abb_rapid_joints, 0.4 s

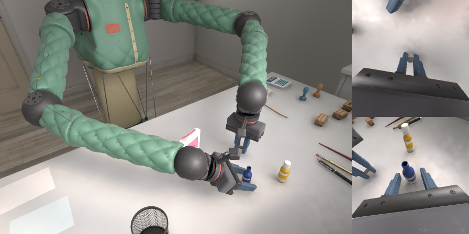R joints 70 26 -76 65 112 -41 -51, 1038 -13 26, 31 78 -55, 93 -37 0, 52. L joints 86 24 -97 74 89 -80 158, 937 73 26, 0 0 -100, -95 -30 0, 17. Torso joints 562. Camera 1278 -411 562, -68 44 -58, 56 83 -3
T_ROB_R: MoveAbsJ [69.5,25.9,-75.9,64.7,112.0,-40.9,-51.5], vmax, fine, tool0;
T_ROB_R: g_MoveTo 51.8;
T_ROB_L: MoveAbsJ [86.5,23.8,-97.2,73.5,88.8,-80.3,157.8], vmax, fine, tool0;
T_ROB_L: g_MoveTo 16.5;
Set_torso [561.6];

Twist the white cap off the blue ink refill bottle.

T_ROB_R: MoveAbsJ [69.4,25.8,-75.8,64.6,112.0,-40.9,-51.6], vmax, fine, tool0;
T_ROB_L: MoveAbsJ [85.8,23.6,-97.2,73.2,88.3,-79.8,157.6], vmax, fine, tool0;
T_ROB_L: g_MoveTo 39.5;
Set_torso [563.6];
